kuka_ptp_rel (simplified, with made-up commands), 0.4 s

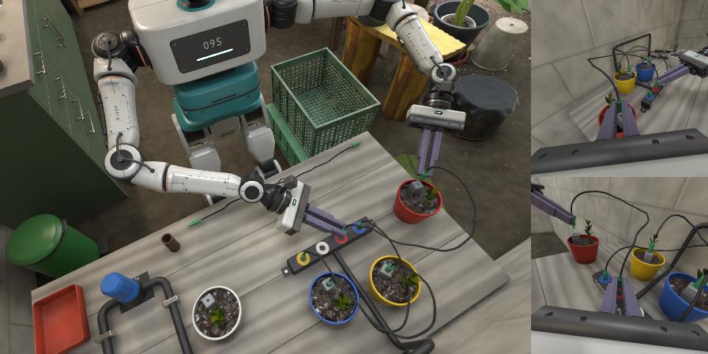R joints 71 14 -92 76 -146 20 44, 637 134 81, 58 69 -43, 76 -65 0, 11. L joints 75 77 -88 82 -26 35 -77, 611 383 156, 70 -58 -42, -64 -77 0, 11. Torso joints 309. Camera 845 -121 804, -51 16 -84, 39 92 -6

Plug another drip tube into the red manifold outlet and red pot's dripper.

R: PTP_REL {A1 -0.48, A2 0.08, A3 0.28, A4 -0.15, A5 -0.56, A6 -0.27, A7 -0.08}
R: GRIP(0.0)
L: PTP_REL {A1 -0.51, A2 -0.31, A3 0.13, A4 -0.34, A5 0.42, A6 -0.13, A7 -0.60}
L: GRIP(0.0)
